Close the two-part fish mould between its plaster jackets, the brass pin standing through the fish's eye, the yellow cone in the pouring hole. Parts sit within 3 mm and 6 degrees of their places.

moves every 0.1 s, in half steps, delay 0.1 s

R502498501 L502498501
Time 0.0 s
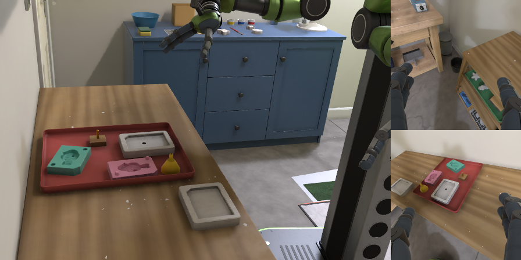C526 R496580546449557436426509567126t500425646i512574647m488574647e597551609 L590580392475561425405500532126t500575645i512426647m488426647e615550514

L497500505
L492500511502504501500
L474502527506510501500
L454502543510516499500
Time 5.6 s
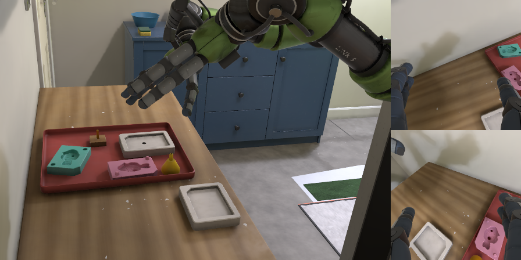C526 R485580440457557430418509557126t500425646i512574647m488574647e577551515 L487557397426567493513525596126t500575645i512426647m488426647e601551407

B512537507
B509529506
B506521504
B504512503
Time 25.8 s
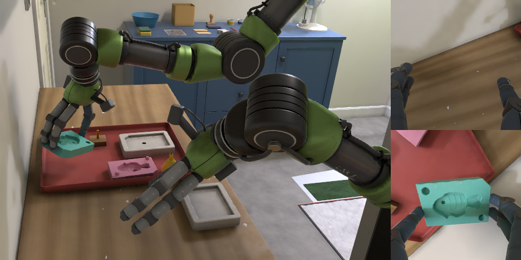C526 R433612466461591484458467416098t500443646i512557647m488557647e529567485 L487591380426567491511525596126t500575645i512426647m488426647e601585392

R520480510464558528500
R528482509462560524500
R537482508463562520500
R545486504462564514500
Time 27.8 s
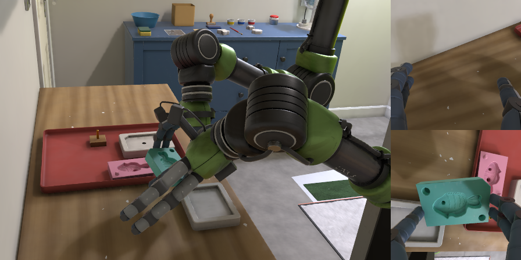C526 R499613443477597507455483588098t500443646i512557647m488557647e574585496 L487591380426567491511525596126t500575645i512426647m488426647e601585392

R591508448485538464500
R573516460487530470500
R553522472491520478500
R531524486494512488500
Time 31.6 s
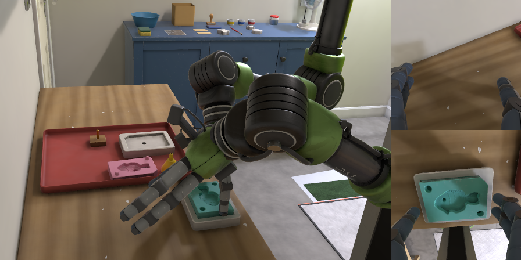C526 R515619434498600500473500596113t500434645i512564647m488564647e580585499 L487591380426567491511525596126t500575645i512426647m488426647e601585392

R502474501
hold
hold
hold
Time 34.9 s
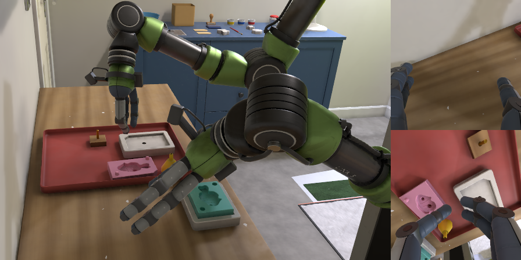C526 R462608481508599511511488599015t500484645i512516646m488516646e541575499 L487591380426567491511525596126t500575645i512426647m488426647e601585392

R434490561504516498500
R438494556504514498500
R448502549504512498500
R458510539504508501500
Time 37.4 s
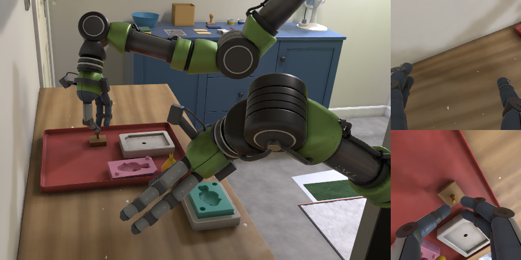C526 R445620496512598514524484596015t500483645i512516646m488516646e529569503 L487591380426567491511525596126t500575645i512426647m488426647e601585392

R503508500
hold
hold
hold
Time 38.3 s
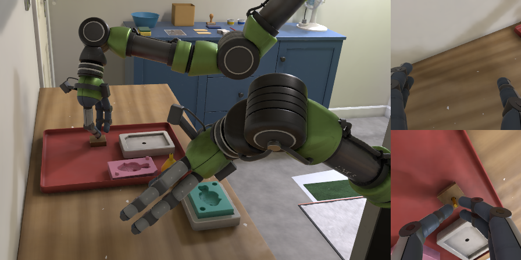C526 R445622496512598514524484596006t500489645i512512646m488512646e529569503 L487591380426567491511525596126t500575645i512426647m488426647e601585392

Rt500505500i500496500m500496500
Rt500505500i500496500m500496500
Rt500501500i500498500m500495500
Rt500501500m500499500
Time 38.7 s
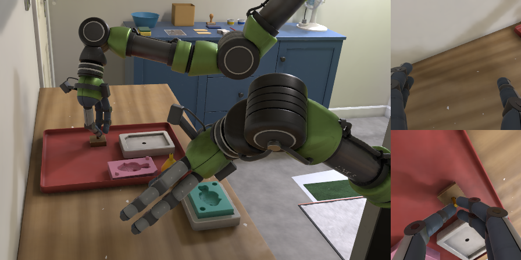C526 R445622496512598514524484596000t500493646i512509647m488507646e529569503 L487591380426567491511525596126t500575645i512426647m488426647e601585392

Rt500503498i500497498m500499499
R501498498
R501494498t500504499i500496499m500499500
R501490498t500503499m500499500
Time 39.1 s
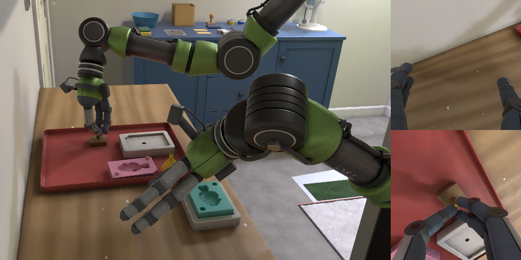C526 R445621496512598514524484596000t500494645i512509646m488506646e529569503 L487591380426567491511525596126t500575645i512426647m488426647e601585392

R503476500
R503464500
R503450500
R502446501
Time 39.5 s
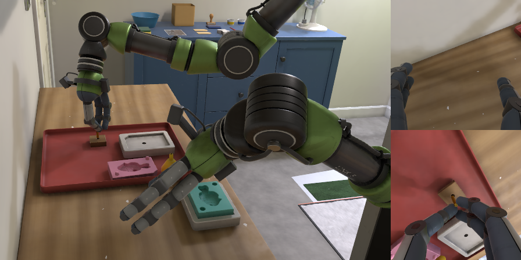C526 R445616496512598513524484596000t500494645i512509647m488506646e529569503 L487591380426567491511525596126t500575645i512426647m488426647e601585392

R502450501
R502462501
R503478500
hold
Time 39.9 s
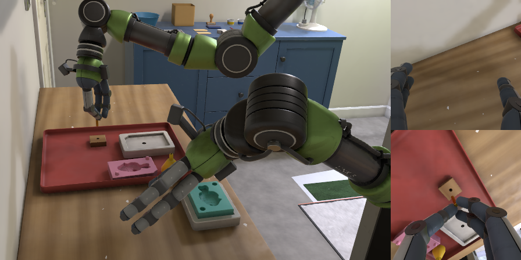C526 R445609496511598513524484596000t500494645i512509647m488506646e528568503 L487591380426567491511525596126t500575645i512426647m488426647e601585392

R503496500
hold
hold
R512498491
R524498478500498500500
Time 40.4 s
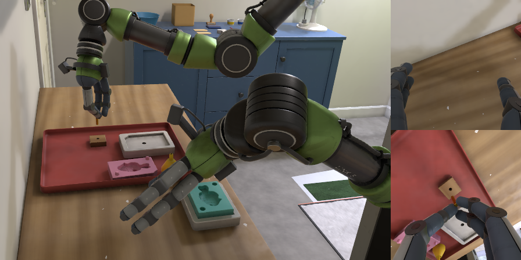C526 R445609496512598513524484596000t500494645i512509647m488506646e528568503 L487591380426567491511525596126t500575645i512426647m488426647e601585392

R547498458502496501500
R566498439502494501500
R583500422502494501500
R593500412501494498500i500495498
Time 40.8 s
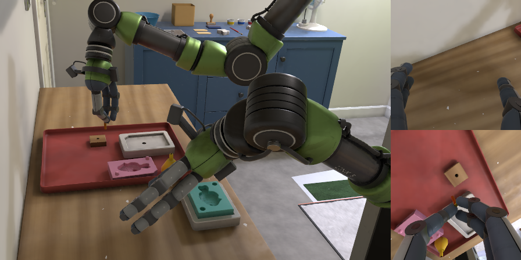C526 R455609486510598515522483596000t500494645i512509647m488506646e537573499 L487591380426567491511525596126t500575645i512426647m488426647e601585392

R597500408501494498500
R598500406501494498500
R598500406502492501500
R598500409502492501500
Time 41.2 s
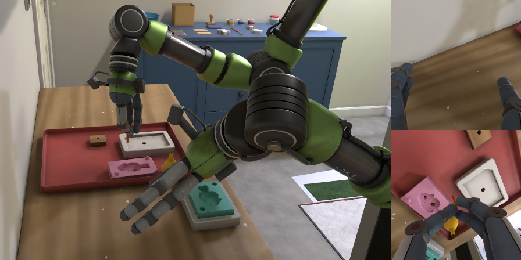C526 R472609470510598516518482597000t500494645i512509647m488506646e550579495 L487591380426567491511525596126t500575645i512426647m488426647e601585392

R598500409502492501500
R598500409501494498500
R600500407501494498500
R598500409501494498500
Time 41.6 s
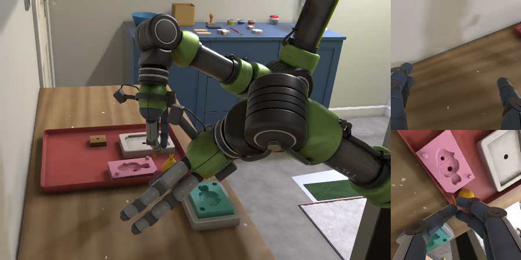C526 R489609454509598518514481597000t500494645i512509647m488506646e561582492 L487591380426567491511525596126t500575645i512426647m488426647e601585392

R598498409500494500500
R596500409500494500500
R593504412500494500500
R586508419500494500500
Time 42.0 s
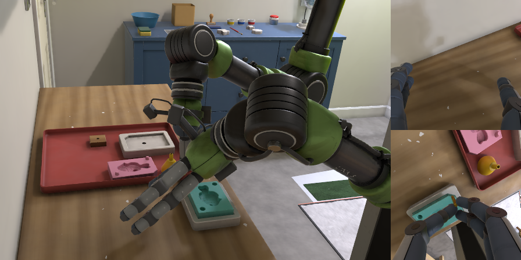C526 R506609437508598520510480597000t500494645i512509647m488506646e568584491 L487591380426567491511525596126t500575645i512426647m488426647e601585392

R571516436500494500500
R552522454
R529524474
R514522491
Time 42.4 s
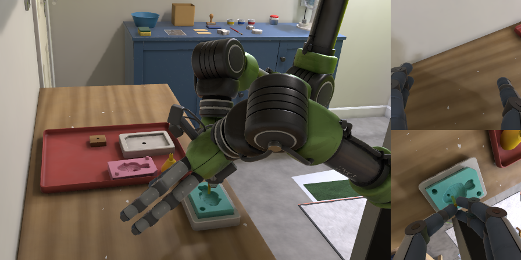C526 R516613428507598520507479598000t500494645i512509647m488506646e572584491 L487591380426567491511525596126t500575645i512426647m488426647e601585392

R506514499
hold
hold
hold
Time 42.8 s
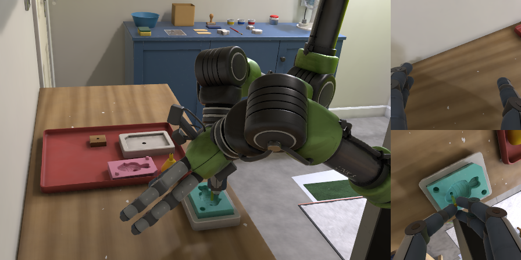C526 R517615428507598520507480598000t500494645i512509647m488506646e572584491 L487591380426567491511525596126t500575645i512426647m488426647e601585392

hold
hold
hold
R500500503
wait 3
R502502501
R500506500
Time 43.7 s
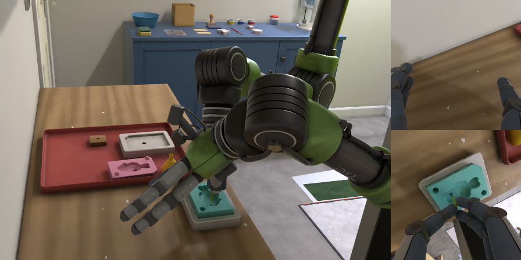C526 R516615428507598520507480598000t500494645i512509647m488506646e572584491 L487591380426567491511525596126t500575645i512426647m488426647e601585392

R500510500503500500500
R500514500
R502514501
R502514501
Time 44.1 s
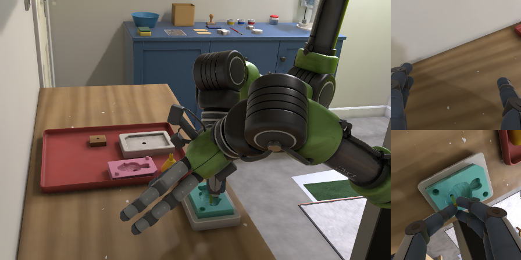C526 R516617428507597521507478597000t500494645i512509647m488506646e572584491 L487591380426567491511525596126t500575645i512426647m488426647e601585392

R502512501
R502512501
R502508501
R502506501
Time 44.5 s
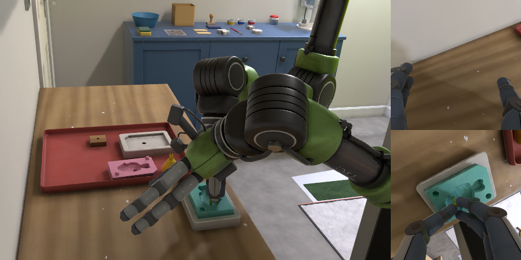C526 R516620428507597521507478597000t500494645i512509647m488506646e573584491 L487591380426567491511525596126t500575645i512426647m488426647e601585392

hold
hold
hold
Rt500501500i500498499
Rt500499500i500499500
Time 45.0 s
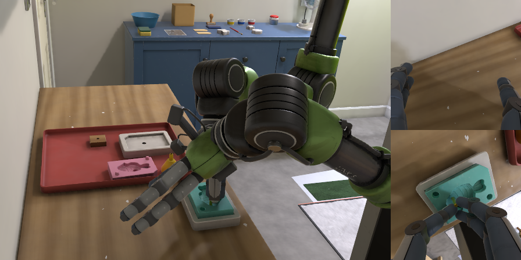C526 R516620428507597521507478597000t500494645i512509647m488506646e573584492 L487591380426567491511525596126t500575645i512426647m488426647e601585392

Rt500498500i500502500m500502500
Rt500497500i500503500m500503500
Rt500496500i500504500m500505500
Rt500492500i500506500m500507500
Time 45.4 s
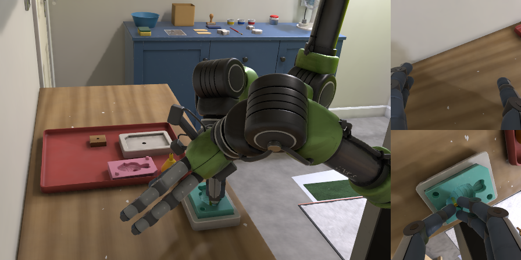C526 R516620428507597521507478597002t500491645i512511647m488508646e573584492 L487591380426567491511525596126t500575645i512426647m488426647e601585392

Ri500504500m500506501
Rm500505501
hold
hold
R502496501t500498501
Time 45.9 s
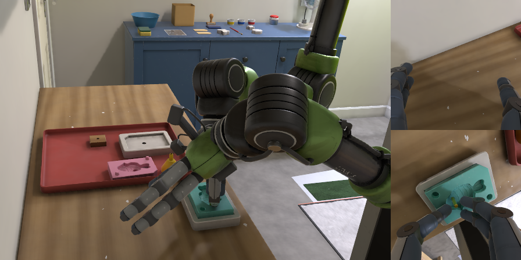C526 R516620428507597521507478597013t500485645i512515647m488514647e573584492 L487591380426567491511525596126t500575645i512426647m488426647e601585392

R502492501
R502482501
R502470501
R502464501t500501500
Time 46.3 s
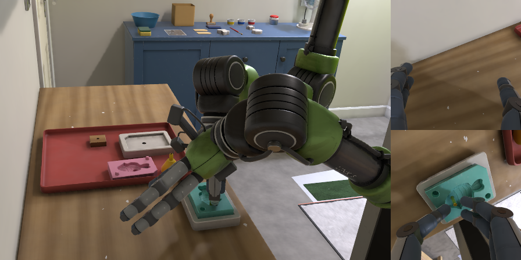C526 R516617428507598521507479597015t500483646i512515647m488514647e572584491 L487591380426567491511525596126t500575645i512426647m488426647e601585392

R502464501
R502474501
hold
hold
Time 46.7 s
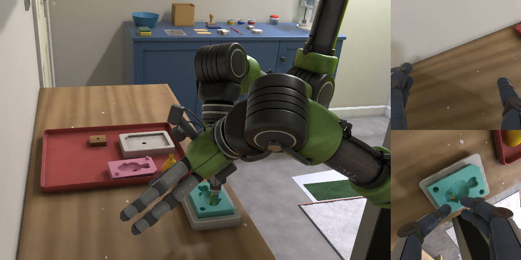C526 R516613428507598521507479597014t500484646i512515647m488515647e571584490 L487591380426567491511525596126t500575645i512426647m488426647e601585392

hold
hold
R492498504502492504500t500492500i500507500m500508500
R477498508504484511500t500484500i500516500m500516500
R454498515510468520500t500477500i500523500m500523500
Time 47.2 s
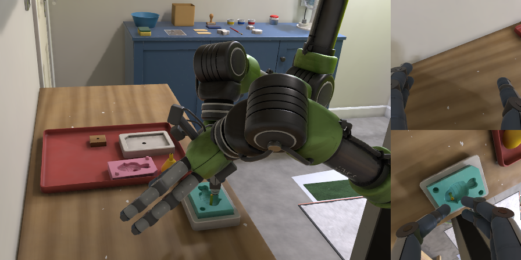C526 R514612428504597522504478597026t500478646i512521647m488521647e571584490 L487591380426567491511525596126t500575645i512426647m488426647e601585392

R433496522514456528500t500474500i500527500m500527500
R415494526518442536500t500480499i500520499
R405490526522434541500m500513499
R400486523524428541500
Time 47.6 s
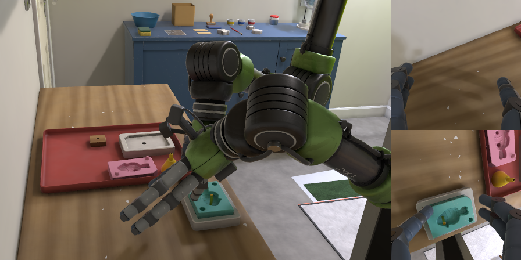C526 R500612432477593529479466592077t500452646i512546647m488546647e568583488 L487591380426567491511525596126t500575645i512426647m488426647e601585392

R401480518526426539500
R408478513529424534500m500501500
R414478508530422533500
R420476503533422530500
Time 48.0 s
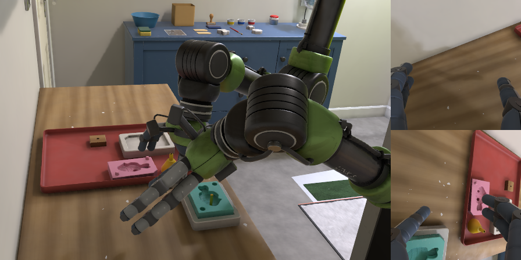C526 R482608435445580525451445568081t500450645i512548646m488549646e566583486 L487591380426567491511525596126t500575645i512426647m488426647e601585392

R427478500532422527500
R435478496534422521500
R443480492536420519500
R452484491536420515500
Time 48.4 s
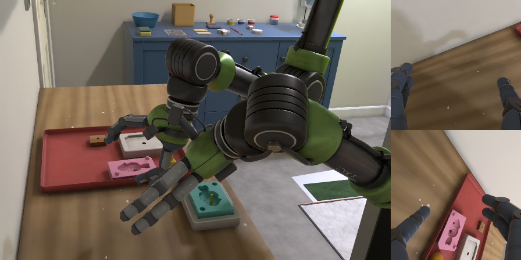C526 R469604434426567509437427527081t500450645i512548646m488549646e563582485 L487591380426567491511525596126t500575645i512426647m488426647e601585392

R459488492539420512500
R467492490540422507500
R473496492539422504500
R482502494540422500500
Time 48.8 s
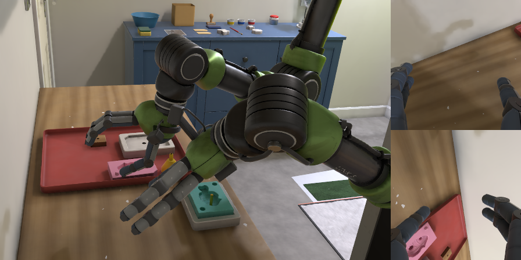C526 R462603432424563487440423478081t500450645i512548646m488549646e560581484 L487591380426567491511525596126t500575645i512426647m488426647e601585392

R488504499541422496500
R498510503542422491500
R503512510541424488500
R511514516541424486500
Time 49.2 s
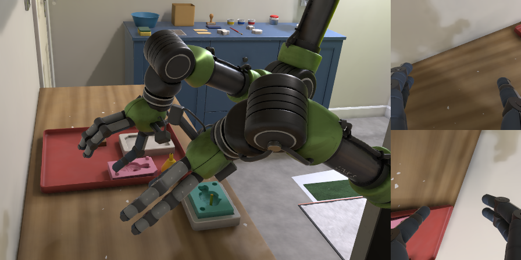C526 R461604431437572470458436435081t500450645i512548646m488549646e557580483 L487591380426567491511525596126t500575645i512426647m488426647e601585392

R516514522542424481500
R520516530542426477500
R524514538542426474500
R528512546542428471500
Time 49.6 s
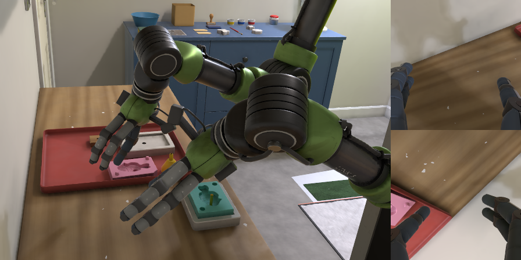C526 R464608436462586467488460409081t500450645i512548646m488549646e553579483 L487591380426567491511525596126t500575645i512426647m488426647e601585392

R533510552541430468500
R534508555538436466500
R532512554535442466500
R526518545529454472500
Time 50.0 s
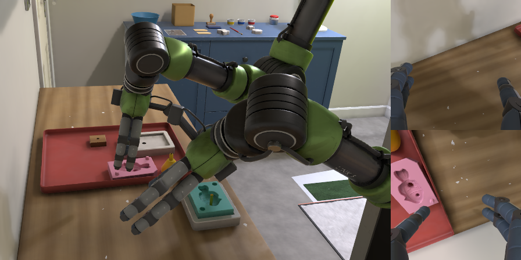C526 R470610445492597479520481404081t500450645i512548646m488549646e550577482 L487591380426567491511525596126t500575645i512426647m488426647e601585392

R521524536521466478500
R514526521512480487500
R507522510
R505514504
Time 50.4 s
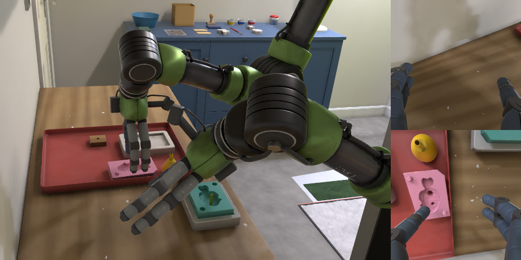C526 R473614450505599488534488407081t500450645i512548646m488549646e549577482 L487591380426567491511525596126t500575645i512426647m488426647e601585392

R502506501
hold
hold
hold
R502510501
